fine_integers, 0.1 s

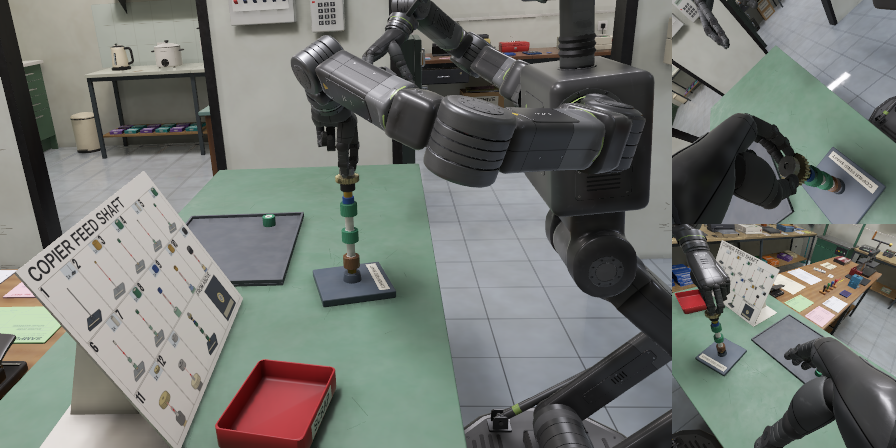R 376 -193 338, -16 39 -91, 92 39 0, 96, tips 15 -12 123, 21 106 124, 4 106 125, -13 107 122, -28 104 102. L 452 130 244, 0 0 -100, 8 100 0, 20, tips 15 -30 124, 24 -65 125, 6 -65 125, -10 -41 62, -21 -39 56. Base. Camera 364 1199 540, 10 -93 -35, -99 -8 -6
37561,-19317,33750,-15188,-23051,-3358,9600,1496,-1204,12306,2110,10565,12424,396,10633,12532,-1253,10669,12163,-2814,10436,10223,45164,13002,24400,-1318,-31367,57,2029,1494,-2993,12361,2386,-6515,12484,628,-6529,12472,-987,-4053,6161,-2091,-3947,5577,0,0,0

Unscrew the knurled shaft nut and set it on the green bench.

37539,-19331,33755,-15187,-23051,-3365,9600,1492,-1200,12307,2112,10562,12425,393,10631,12533,-1256,10666,12164,-2816,10434,10224,45165,12998,24455,4002,-31179,20,573,1607,-4070,12047,2278,-5914,12316,598,-5933,12252,-989,-4053,5897,-2018,-4001,5463,-3,9,-1
